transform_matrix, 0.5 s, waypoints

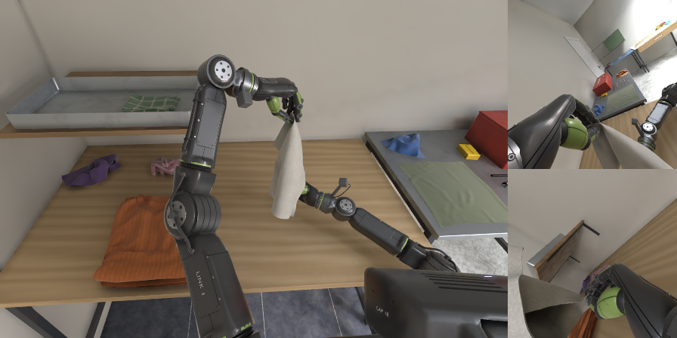R 586 105 158, -17 98 12, 99 17 -1, 0, tips 15 46 121, 22 55 125, 4 54 124, -12 51 122, -27 53 109. L 550 93 435, 12 -43 -90, -24 86 -44, 0, tips 17 -44 122, 22 -58 126, 4 -55 125, -13 -50 122, -28 -52 109. Base. Camera -46 231 777, 76 -6 -65, -6 -100 1
right matrix: 0.029 0.985 -0.168 0.586 -0.114 0.171 0.979 0.105 0.993 -0.009 0.117 0.158; gripper: 0.000; thumb: 0.015 0.046 0.121; index: 0.022 0.055 0.125; middle: 0.004 0.054 0.124; ring: -0.012 0.051 0.122; little: -0.027 0.053 0.109
left matrix: -0.963 -0.244 0.117 0.550 -0.271 0.862 -0.429 0.093 0.004 -0.445 -0.896 0.435; gripper: 0.000; thumb: 0.017 -0.044 0.122; index: 0.022 -0.058 0.126; middle: 0.004 -0.055 0.125; ring: -0.013 -0.050 0.122; little: -0.028 -0.052 0.109
base: 0.000 0.000 0.000

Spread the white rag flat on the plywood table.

right matrix: 0.019 0.987 -0.161 0.586 -0.025 0.161 0.987 0.075 0.999 -0.015 0.028 0.177; thumb: 0.019 0.066 0.111; index: 0.020 0.041 0.119; middle: 0.005 0.049 0.121
left matrix: -0.956 -0.266 0.126 0.550 -0.294 0.862 -0.414 0.100 0.002 -0.433 -0.902 0.430; thumb: 0.019 -0.068 0.110; index: 0.020 -0.039 0.118; middle: 0.005 -0.048 0.122; little: -0.028 -0.051 0.109
